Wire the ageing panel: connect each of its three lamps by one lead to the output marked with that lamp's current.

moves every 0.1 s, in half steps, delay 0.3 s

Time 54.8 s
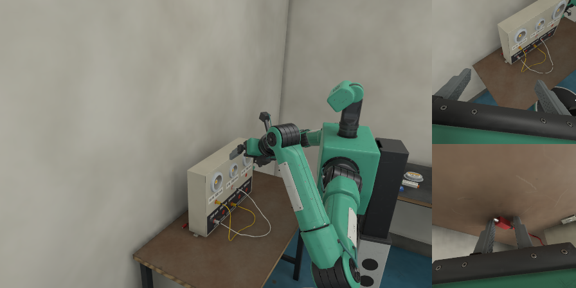C522 R546763726452584474546499411032e647677703 L527612486463563569593525526110e577651400

R501498498500500500468
hold
R502498496
hold
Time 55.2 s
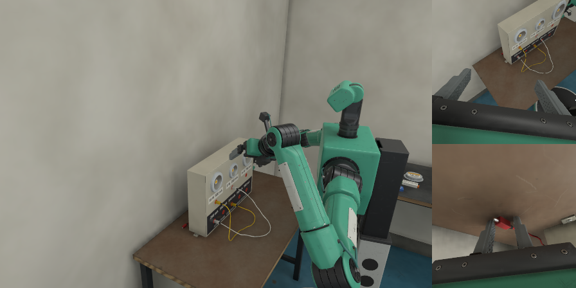C522 R546763726452584474546499411032e647677703 L527612486463563569593525526110e577651400

R503494499
R509480506
R519464516499496502500
R540452535499490502500
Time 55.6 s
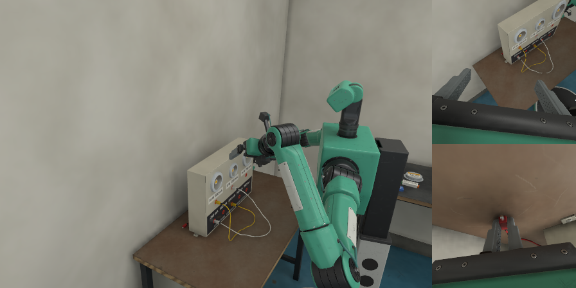C522 R546763726452584474546499411012e647676703 L527612486463563569593525526110e577651400

R559450552500482500500
R572458566500476500500e512476507
R580470569500472500500e498484506
R586478565500468500500
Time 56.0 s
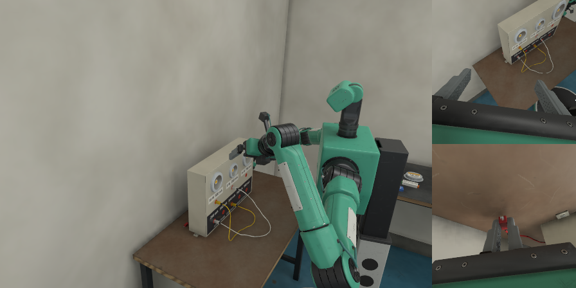C522 R550757730453583472549499413012e651673705 L527612486464563569593525526110e577651400

R592484555500466500500
R600490530500464500500
R604494499502466501500
R589508456503468499500
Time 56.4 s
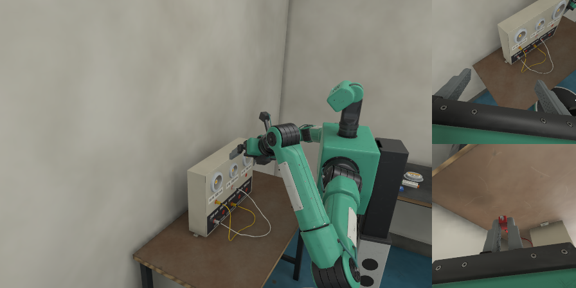C522 R566750745459583463566499425012e652669706 L527611486463563569593525526110e577651400

R566522423500470500500
R539540414498476499500
R521550427500484500500e520496499
R507552451
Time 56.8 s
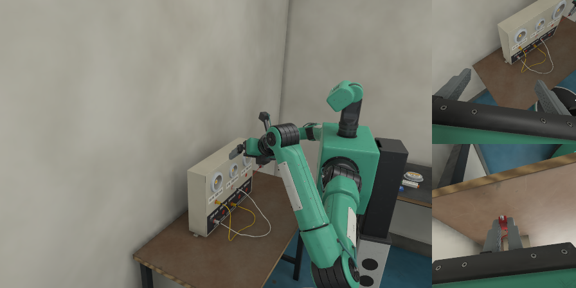C522 R587750745469583454583500444012e661666707 L527612486464563569593525526110e577651400

R503542477500498500500
R501524492
hold
hold
